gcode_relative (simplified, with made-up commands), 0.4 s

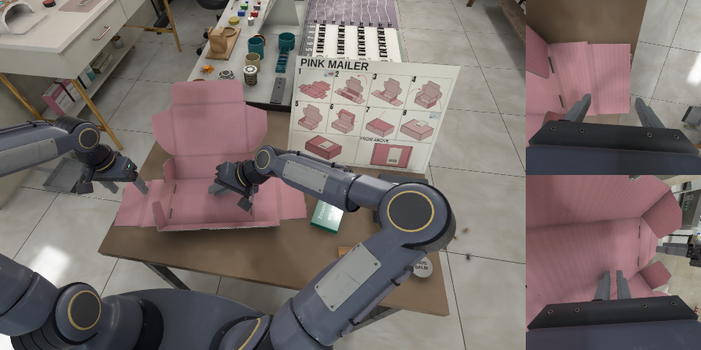R 425 10 20, -3 73 -68, -13 67 73, 11. L 389 245 33, 2 -7 -100, -6 100 -7, 80. Base. Camera 49 -205 677, 56 12 -82, 16 -99 -3

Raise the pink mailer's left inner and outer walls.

T1 G91 G1 X0.0 Y0.0 Z0.0 A0.0 B0.0 C0.0 S14.2
T2 G91 G1 X0.3 Y-6.7 Z-15.5 A0.1 B0.5 C1.7 S80.4
